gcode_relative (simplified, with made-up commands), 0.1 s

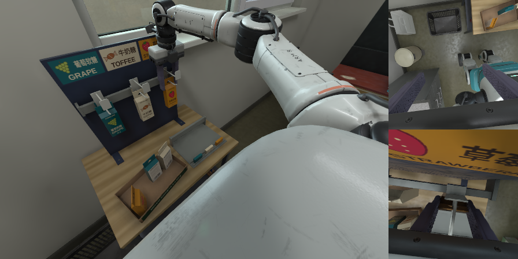R 637 -382 282, 14 0 -99, -2 -100 0, 56. L 257 270 626, 0 0 -100, 0 -100 0, 128. Base. Head -44 47. Camera 128 -55 620, 50 -47 -73, -69 -72 0

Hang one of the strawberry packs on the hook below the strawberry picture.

T1 G91 G1 X0.0 Y0.0 Z0.0 A0.0 B0.0 C0.0 S72.8
